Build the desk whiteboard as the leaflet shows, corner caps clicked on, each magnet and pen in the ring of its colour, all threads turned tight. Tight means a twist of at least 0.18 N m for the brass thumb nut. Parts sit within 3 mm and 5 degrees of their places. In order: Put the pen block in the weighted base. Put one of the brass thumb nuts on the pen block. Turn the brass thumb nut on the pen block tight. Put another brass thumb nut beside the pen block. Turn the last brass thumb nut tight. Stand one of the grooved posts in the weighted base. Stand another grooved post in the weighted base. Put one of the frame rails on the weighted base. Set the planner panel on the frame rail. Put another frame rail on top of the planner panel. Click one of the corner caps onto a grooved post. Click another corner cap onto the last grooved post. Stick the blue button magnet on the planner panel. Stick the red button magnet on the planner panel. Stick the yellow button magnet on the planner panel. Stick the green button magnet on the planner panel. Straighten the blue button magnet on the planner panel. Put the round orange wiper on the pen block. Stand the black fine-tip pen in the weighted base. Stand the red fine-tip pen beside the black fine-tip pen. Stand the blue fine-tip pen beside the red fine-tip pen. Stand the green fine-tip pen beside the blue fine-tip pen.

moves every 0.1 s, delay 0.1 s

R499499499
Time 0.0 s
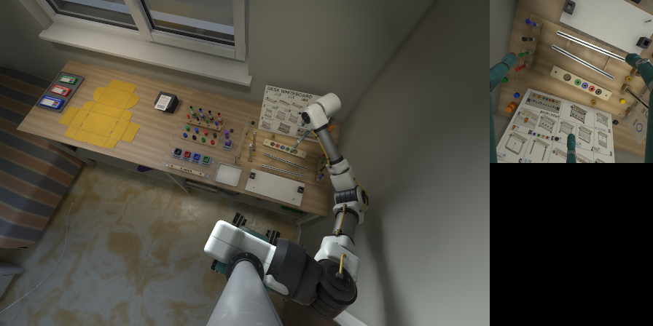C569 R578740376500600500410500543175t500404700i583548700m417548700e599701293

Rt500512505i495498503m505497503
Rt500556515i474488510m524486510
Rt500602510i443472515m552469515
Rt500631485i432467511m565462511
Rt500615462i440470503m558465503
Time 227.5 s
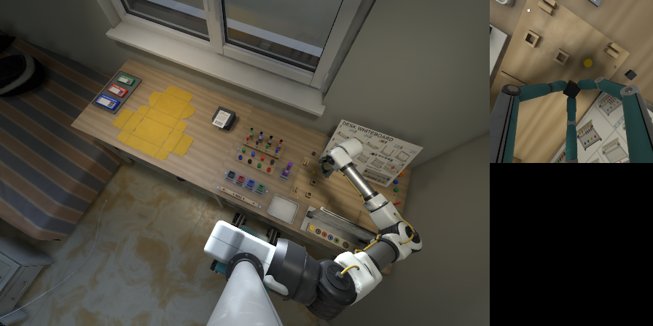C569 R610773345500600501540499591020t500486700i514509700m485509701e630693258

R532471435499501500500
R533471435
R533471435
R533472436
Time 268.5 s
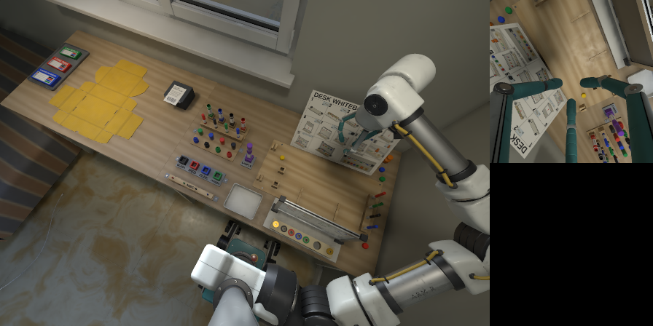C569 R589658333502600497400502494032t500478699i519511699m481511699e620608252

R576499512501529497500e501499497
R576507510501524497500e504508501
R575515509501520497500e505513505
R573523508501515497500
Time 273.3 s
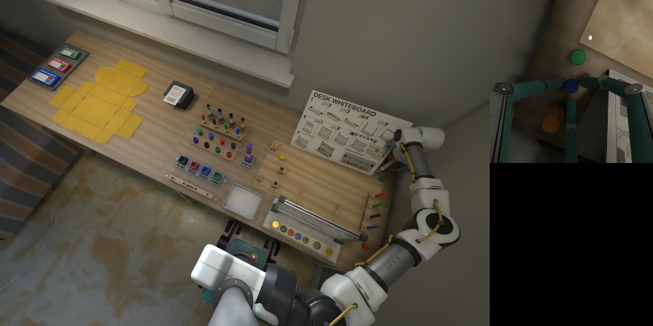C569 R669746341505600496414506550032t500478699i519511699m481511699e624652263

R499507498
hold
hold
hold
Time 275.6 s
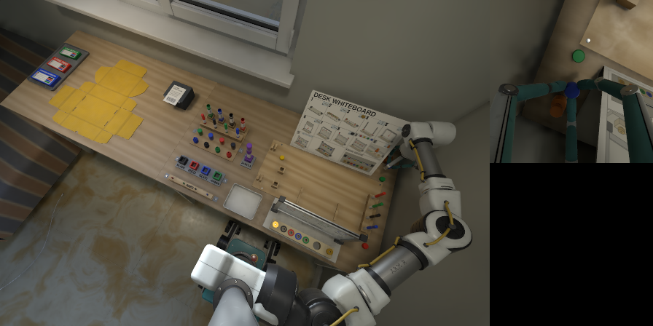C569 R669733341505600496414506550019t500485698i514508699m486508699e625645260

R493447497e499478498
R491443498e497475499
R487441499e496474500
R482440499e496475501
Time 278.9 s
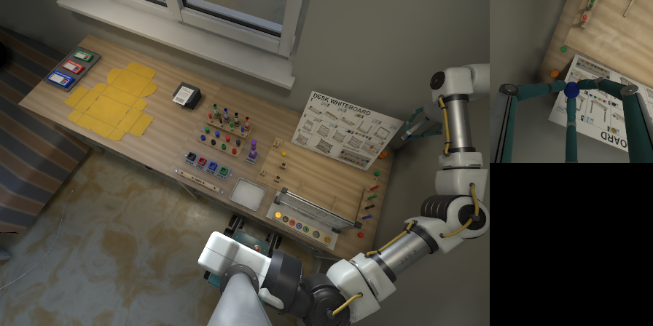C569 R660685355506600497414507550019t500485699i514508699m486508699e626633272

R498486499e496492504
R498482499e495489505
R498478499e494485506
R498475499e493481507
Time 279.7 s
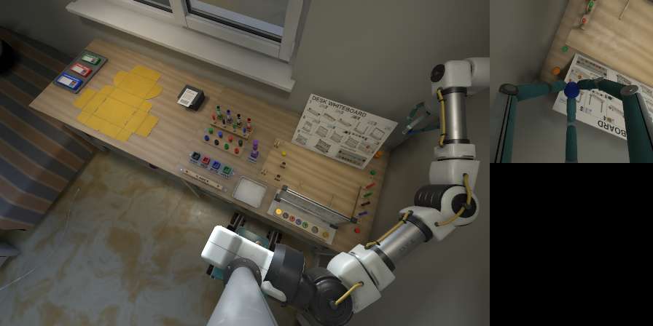C569 R663686360506600496414507550019t500485699i514508699m486508699e627637279

R498482499e495488506
R498482499e495489507
R498486500t500513496i479490492m522488491e496490505
R498483499e496487506
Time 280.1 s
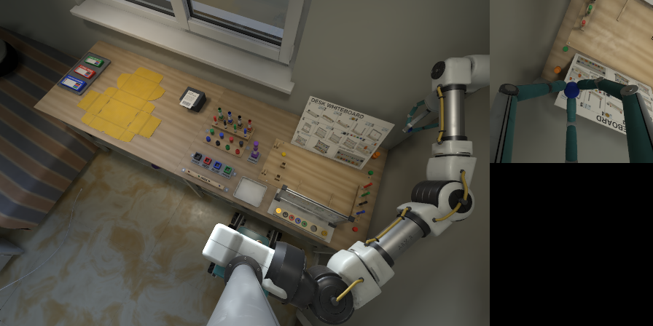C569 R664685362506600496414507550019t500485699i514508699m486508699e626638281

R497484499500500500500e496488505
R498480499e495485506
R498479499e496484506
R498474499e495481506
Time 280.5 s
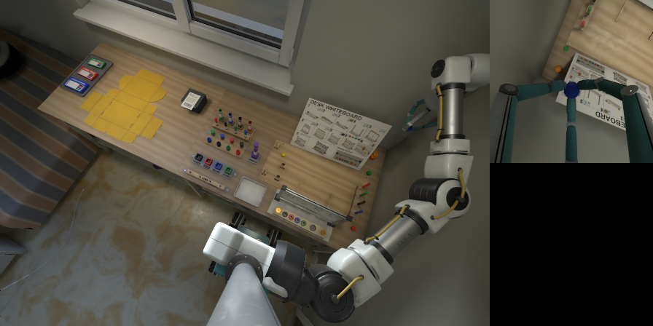C569 R664686364506600496414507550019t500485699i514509699m486508699e626639284

R498473498e495480507
R498477499e495483507
R498480499e496484507
R497479499e496485506
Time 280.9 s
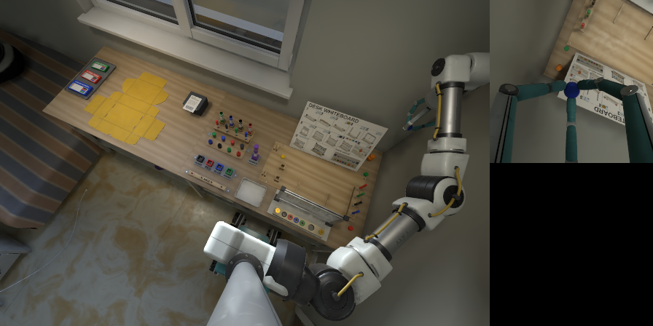C569 R665686364506600496414507550019t500485699i514509699m486508699e625641286

R497479499e496486506
R497482498e497487506
R498486499i480489492m522489491e496491506
Re496497506
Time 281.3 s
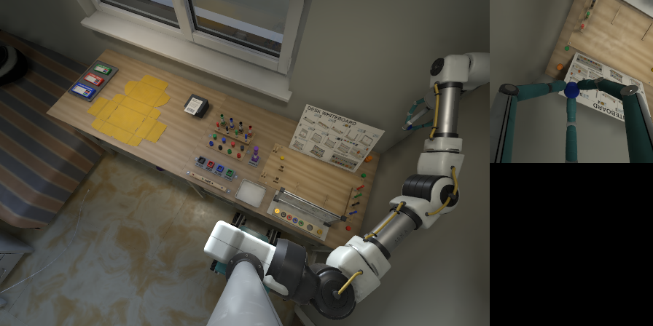C569 R665687365506600496414507550019t500485699i514509699m486508699e625644287

hold
hold
Re498499503
hold
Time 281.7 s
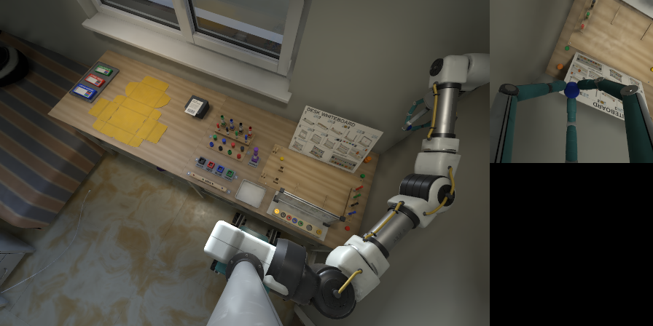C569 R665687365506600496414507550019t500485699i514508699m486509699e624645288

hold
hold
B500507500
B500521500
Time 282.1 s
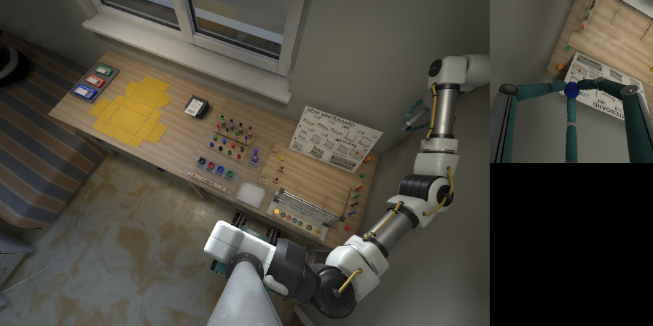C569 R665688365506600496414507550019t500485699i514508699m486509699e625646288

B500537500
B500550501
B500558501
B500561501
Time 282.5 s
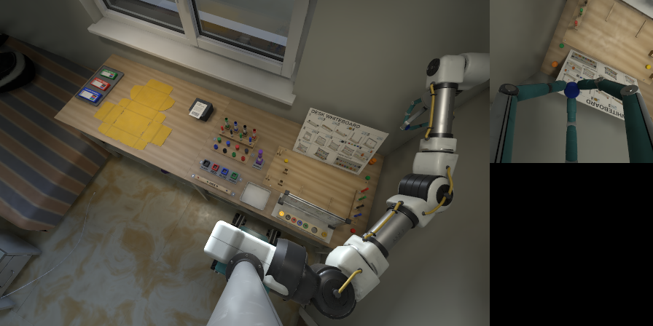C568 R661689367505600497414506550019t500485699i514508699m486509699e618646291

B501556500
R501500496 B501547500
B500533500
B500518501
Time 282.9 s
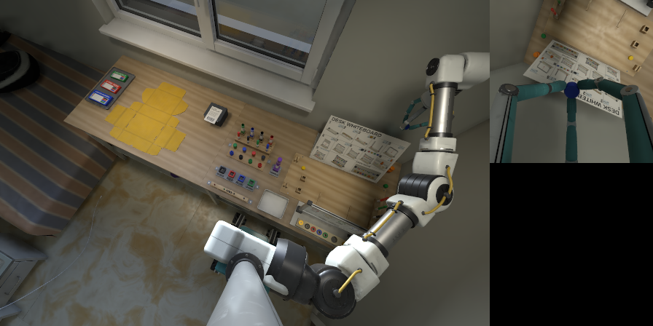C569 R665687365507600496414508550019t500485699i514508699m486509699e627646286

hold
R508501494
hold
hold
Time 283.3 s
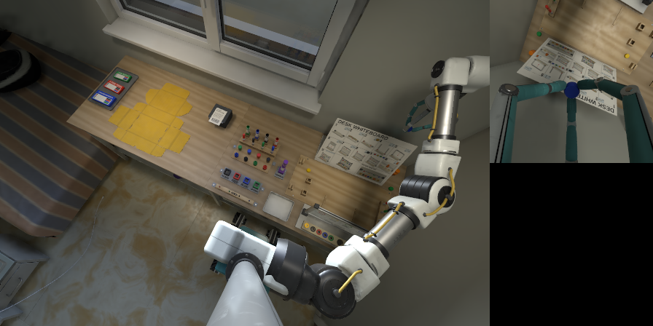C569 R668688363506600496414507550019t500485699i514508699m486509699e629646285

R493496501500500500500
R491496502
hold
hold
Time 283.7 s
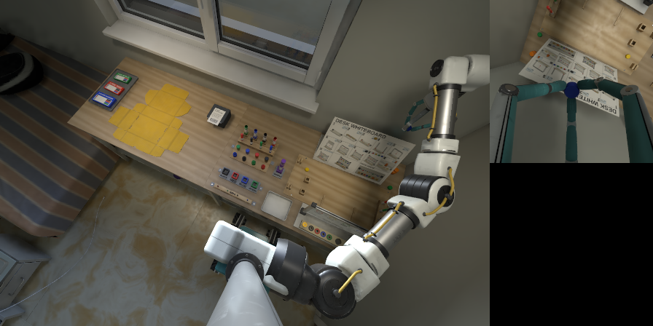C569 R665688365505600496414506551019t500485699i514508699m486509699e624646288

hold
hold
hold
hold
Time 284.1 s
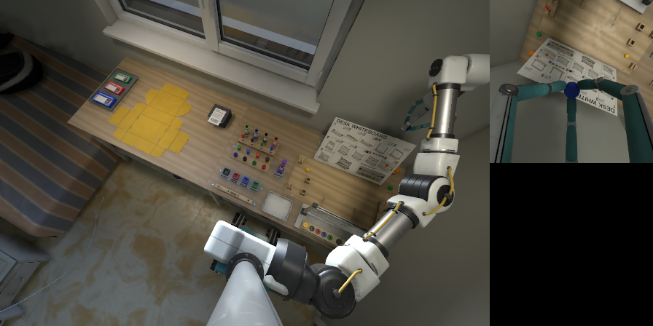C569 R665688365505600496414507551019t500485699i514508699m486509699e625646288

R496500498
R494502497501498499500e506504491
R491506495504495498500e516511480
R489509492507492496500
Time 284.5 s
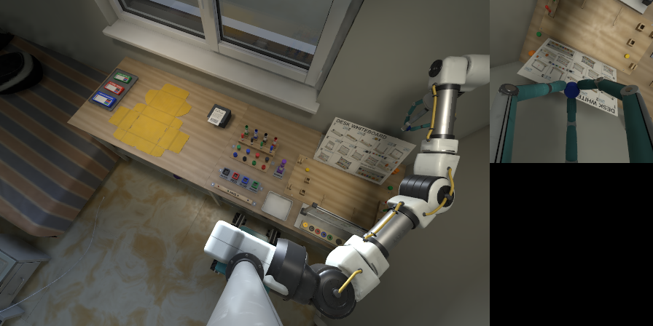C569 R664689365506600497413507550019t500485699i514508699m486509699e627647284

R485514488510489494500
R481518486512487493500
R477522484514485491500
R475524482515484489500
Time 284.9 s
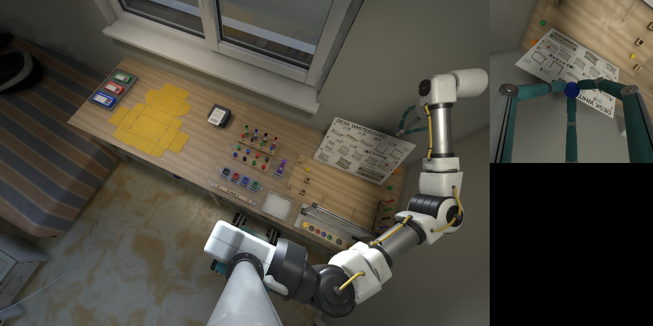C569 R660694362513599510408508539019t500485699i514508699m486509699e636657268

R472527480517481486500
R471529478519480482500t499512496i479489491m522488490
R469532475522478478500
R467534472524477475500
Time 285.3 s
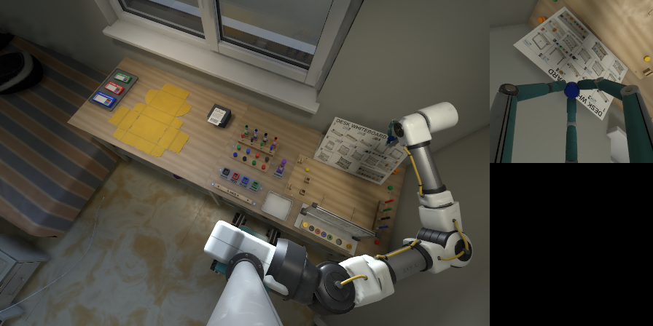C569 R653703358526591533404520521019t500485699i514508699m486508699e642667243

R466533471523478474500
R467531472521480474500
R470527474518484476500
R473525475517487477500
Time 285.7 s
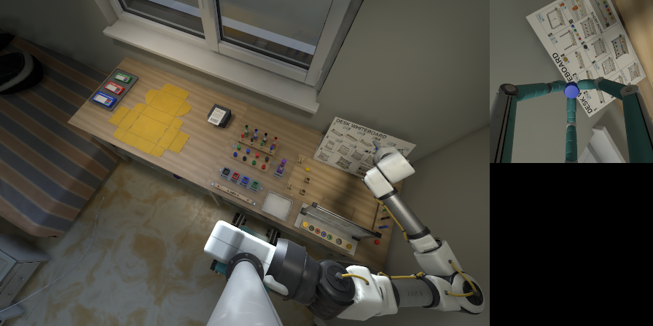C568 R644713351539567562411545507019t500485699i514508699m486508699e642671217

R476522475516489477500
R477521473515490476500
R476521469515490475500
R475523463515491475500
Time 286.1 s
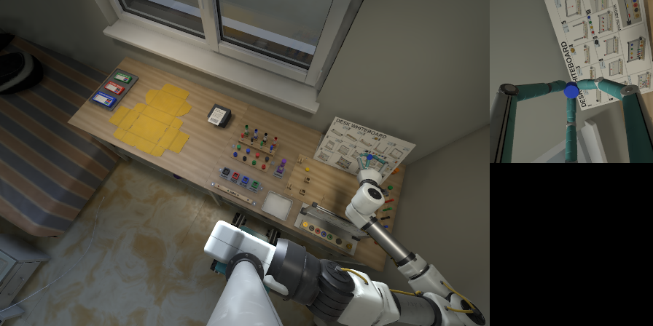C568 R637719344545546576424564506019t500485699i514508699m486508699e640672208

R473524452515492474500
R471523442515494473500
R469521433514495474500
R470519428512496477500
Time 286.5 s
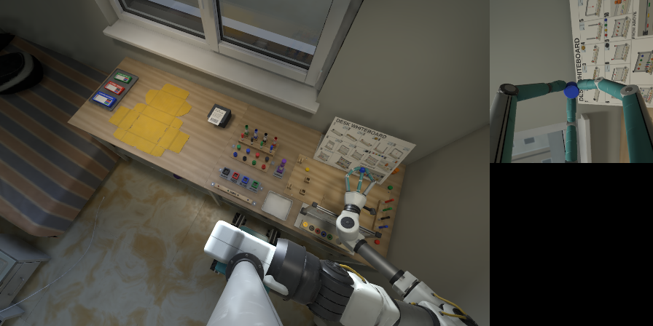C568 R630726329548519586445583513019t500485699i514508699m486508699e637674200

R474517424508497481500
R479516423505498484500
R484516422503499488500
R488518423501500490500
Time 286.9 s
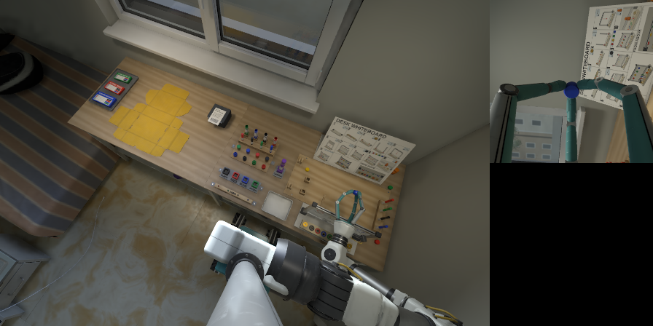C568 R621732304547498589466592520019t500485699i514508699m486508699e635674194

R494524424499501491500e496499491
R500531427498501492500
R508540433497501492500
R514548441496501491500
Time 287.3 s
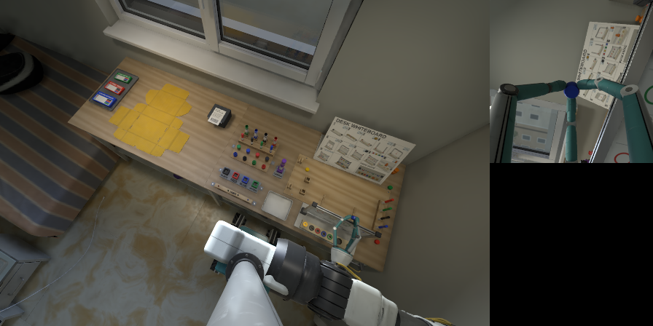C568 R618740278546494589476595519019t500485699i514508699m486508699e633674191

R521555451495501490500
R525558461494502488500
R526552476493502486500
R524541490492502485500
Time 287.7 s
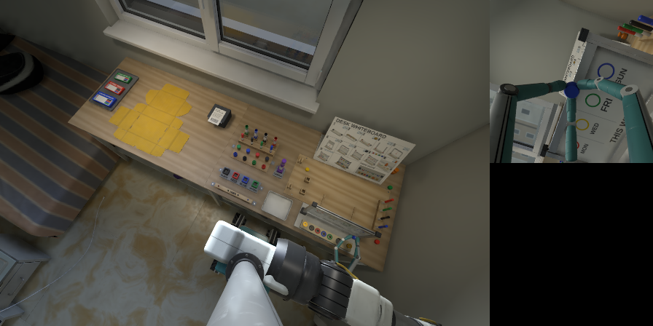C568 R624758260545493589487598515019t500485699i514508699m486508699e629683189

R519524505493502488500
R514511514495502492500
R508503515
R504499511
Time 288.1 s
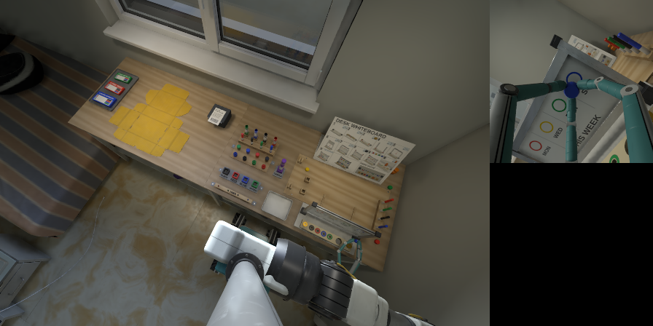C568 R632769260546493589503600507019t500485699i514508699m486508699e627690191

R501499506
R501498504
hold
hold
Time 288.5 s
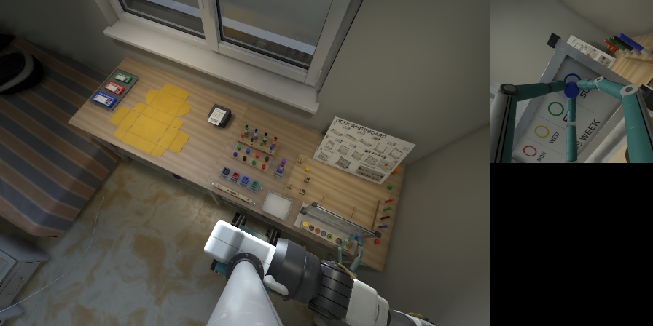C568 R633770262546493588503600506019t500485699i514508699m486508699e627690191

hold
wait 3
R499500502
hold
hold
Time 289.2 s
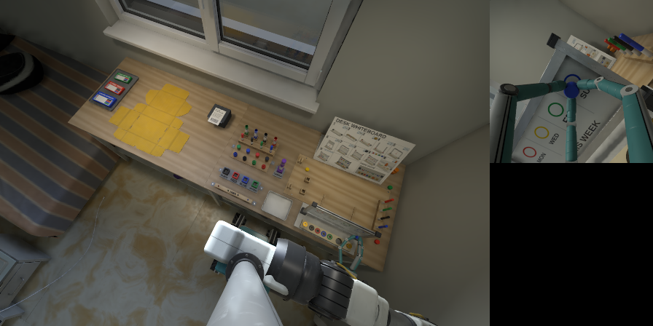C568 R633770262546493588503600506019t500485699i514508699m486508699e627690191

hold
hold
R499497501499500501500
R500496501
R500496501
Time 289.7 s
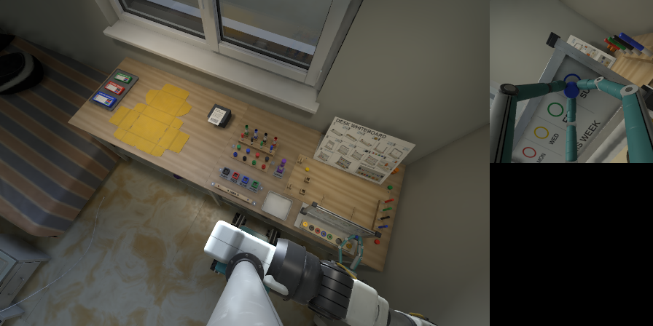C568 R633770263546494588503600506019t500485699i514508699m486508699e627690191

R501497504499500500500
R507498517
R514498528
R512499525
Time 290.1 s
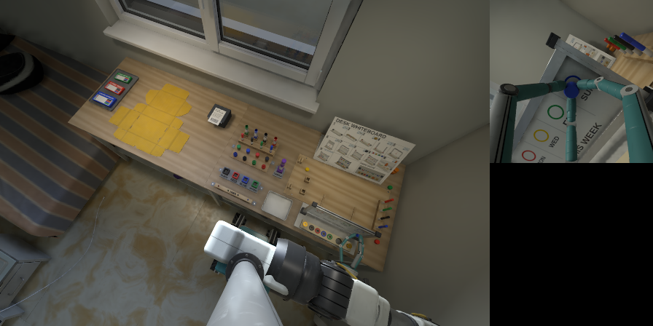C568 R635769266546495588502600505019t500485699i514508699m486508699e628688191

R505499511
R499500500
R497499497t499514496i480491492
R497499497
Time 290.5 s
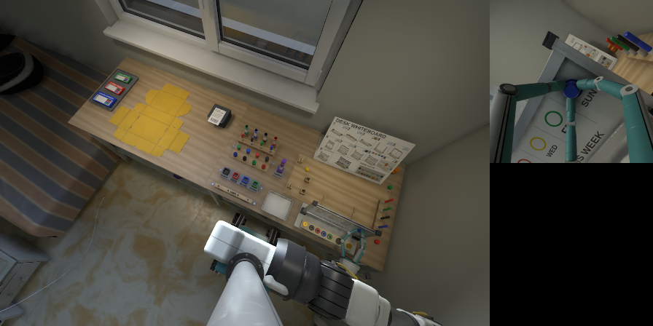C568 R637769270546495588502600505019t500484699i514507699m486507698e629688193

R496499496
hold
hold
hold
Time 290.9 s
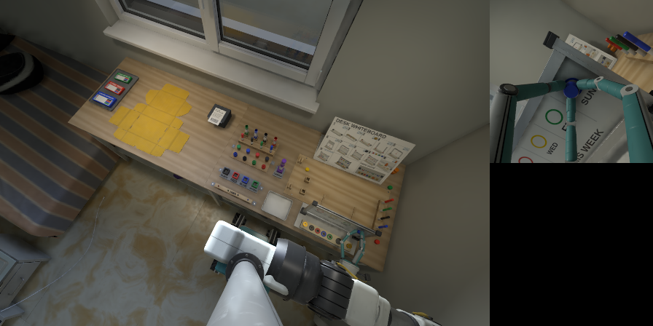C568 R636769268546495588502600505019t500484699i514507699m486508698e628688192

R497499496
R495498492
R493499487
R492498485
R493499488
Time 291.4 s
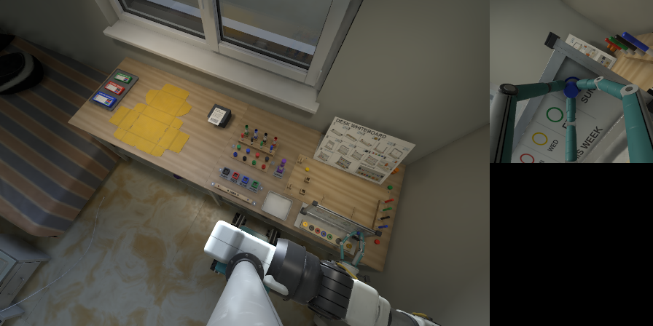C568 R635769266546495588502600505019t500484699i514507699m486508698e628688192

hold
hold
hold
R498499500499500501500
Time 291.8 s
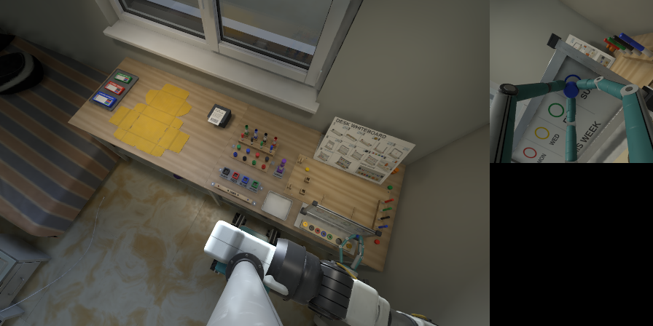C568 R634769263546495588502600505019t500484699i514507699m486508698e628688191

R498498499499501501500
hold
R500499503e502499504
R507499516
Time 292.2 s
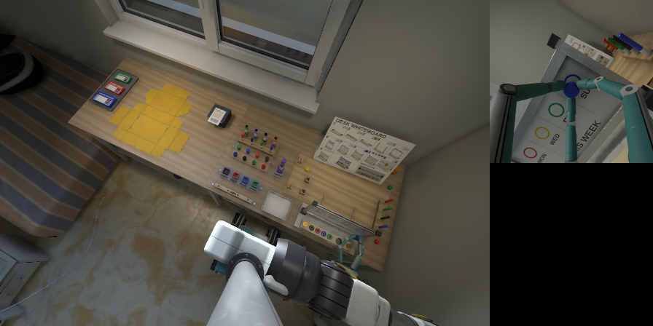C568 R634769263547496588501600504019t500484699i514507699m486508698e628687191

R513499528
R511499525499500500500
R505499512
R499499500t499514496m521489492
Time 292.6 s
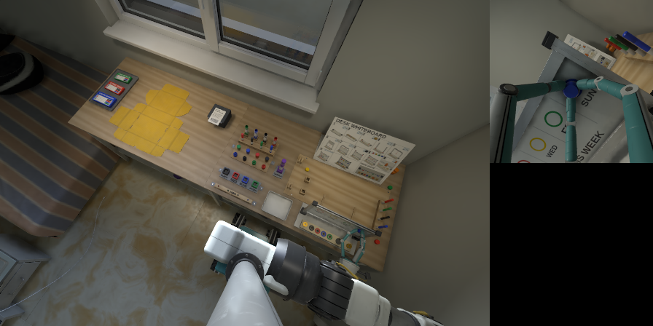C568 R637769270547497588501600503019t500484699i514507698m486508698e629688193

R498498497
R497499497
R497498497
hold
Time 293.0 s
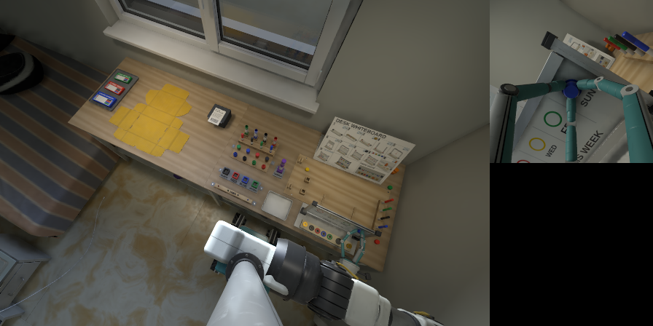C568 R637769269547497588501600503019t500484699i514508699m486508698e629687193

hold
R498499499
hold
hold
Rt499514496m521487491
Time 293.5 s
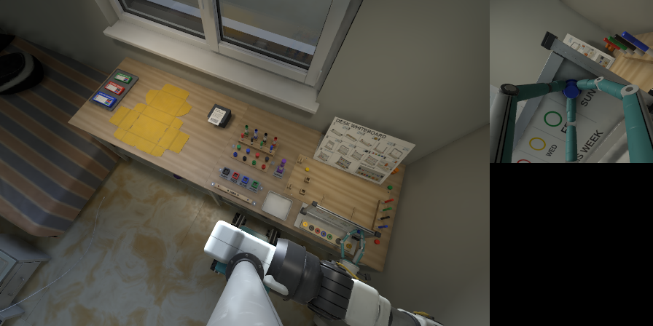C568 R636769268547497588501600503019t500485699i514508699m486508698e629687193

hold
R499499502
R500499504
R501498505
hold
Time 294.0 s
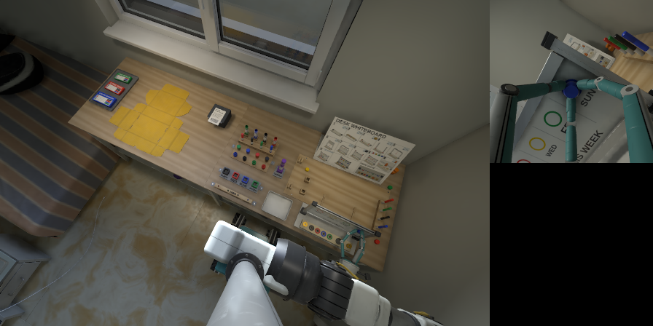C568 R637769269547497588501600503019t500484699i514508699m486508698e629687193

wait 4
Rt499507498i490495497m511494496
Rt500499500i500500501m500500501
Ri501500500m499500500
Rt500498500i501501500m499500500
Rt500498500i501501499m498501500
Rt500497500i502501500m498501500
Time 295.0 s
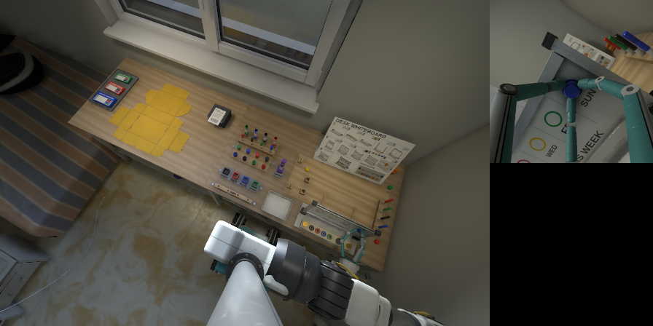C568 R637769270547497588501600503023t500482699i516509699m484509699e629687193

Rt500493500i507504500m493504500
Ri505503500m491505501
Ri504502500m491505501
Ri502501500m493504501
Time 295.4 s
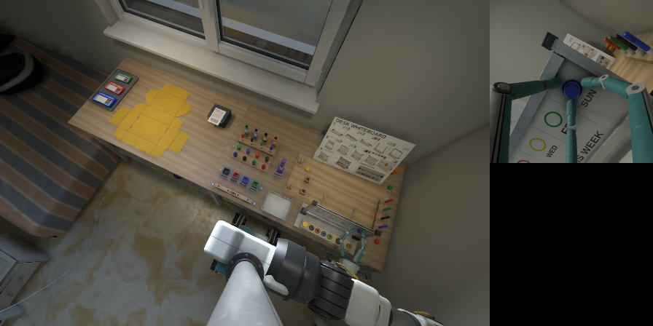C568 R637769270547497588501600503037t500475699i521512699m479512698e629687193

Rt500499500m494503501
Rm495503502
R496499496
R492499488i500500501
R489498481498501507500
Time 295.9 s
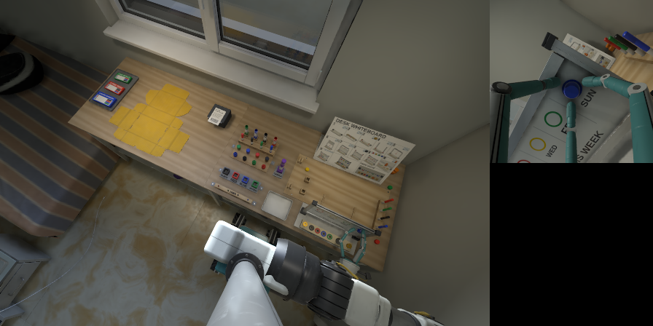C568 R637769269547497588501600503042t500474699i522513699m474515700e629687193

R488496480494502520500m504498499
R490494481489505533500m505497499
R491493484487508540500
R491494485485511544500
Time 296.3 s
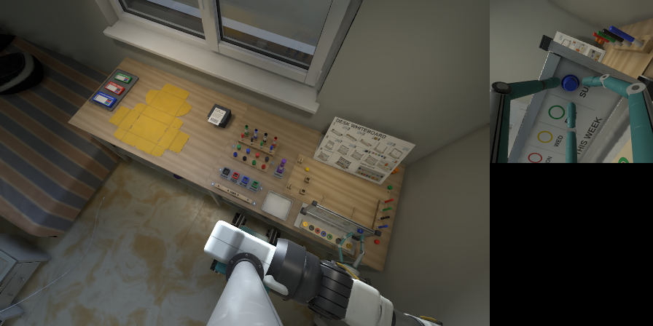C568 R634769263548511587483598498041t500474699i522513700m476514700e631679190

R492494486485515545500
R493495486484518543500
R494496486484520540500
R494499486484523537500
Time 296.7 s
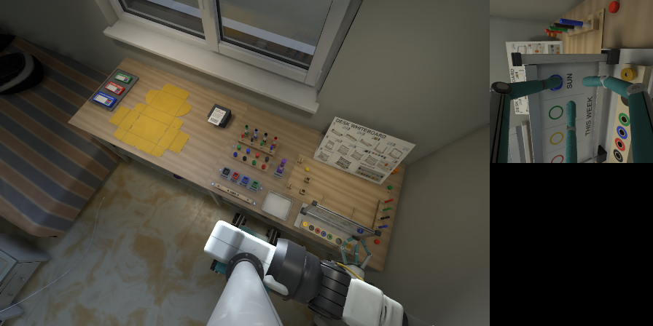C568 R631771257546550573435575489039t500474699i522513700m477513699e635654189

R496501486484526536500
R496503486483529534500
R498504486482532532500
R499507486482532529500
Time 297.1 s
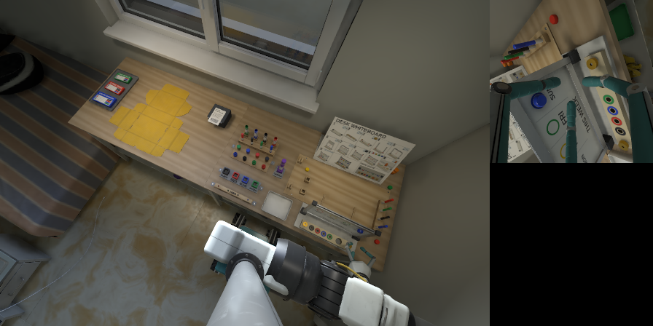C568 R630773250535580548408539503039t500474699i522513700m477513699e635635190

R501510486482532525500
R505514484483531521500
R508518482483532517500
R516521476484533514500
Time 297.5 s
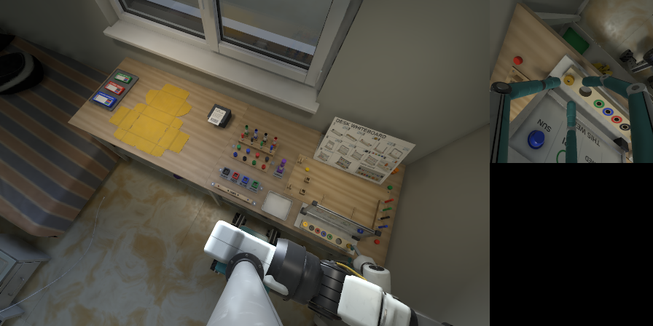C568 R629778243520596519406513533039t500474699i522513700m477513699e635627194

R525523469485535511500
R536520467488534508500
R544513471492530504500
R550506486495526502500
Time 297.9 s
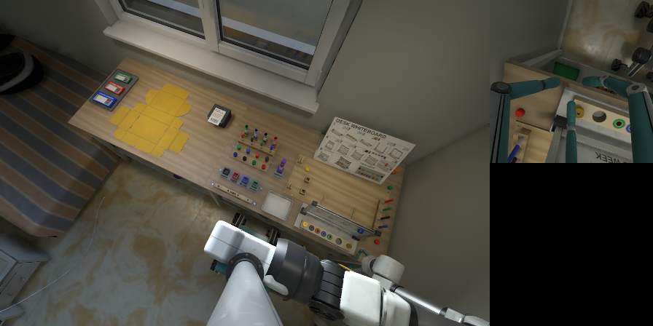C568 R636786232508600497425508565039t500474699i522513700m477513699e638629200

R554502505498522499500e505506513
R554503525499519499500
R552506540500517498500
R544507545500515498500
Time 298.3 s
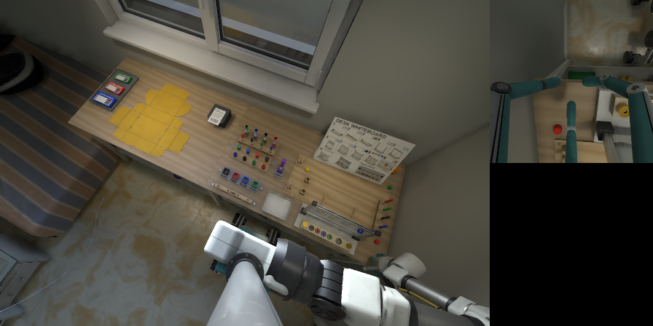C568 R654788231505599491446510583039t500474699i522513700m477513699e639630204

R534508542501513498500
R527506535501512498500
R524506531501512498500e480596455
R522506529501513498500e475604466
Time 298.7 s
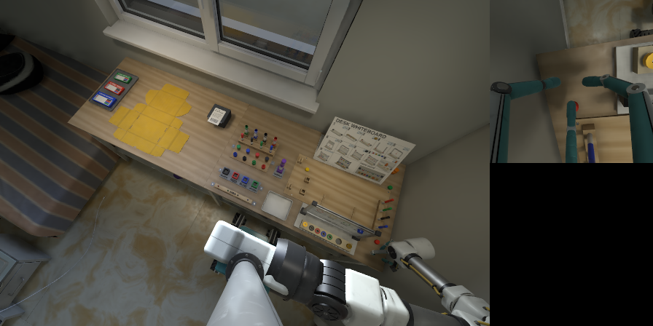C568 R669791247505599491461510592039t500474699i522513700m477513699e638655194

R520511533501518498500
R517515534501522498500
R511518526501520498500
R505518514501513498500
